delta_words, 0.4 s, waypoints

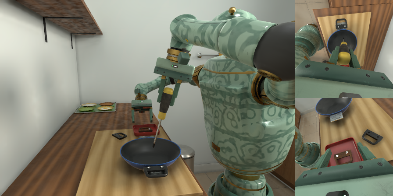R -30 306 969, 5 63 -77, -100 2 -5, 82. L 56 121 583, -25 97 3, -95 -25 19, 29. Base. Camera 384, 0 19 98, 100 1 0

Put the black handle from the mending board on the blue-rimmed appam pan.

R left 53 up 6 near 37 tipaway 14 cw 29 tipright 3 L up 1 close 10 B500500500
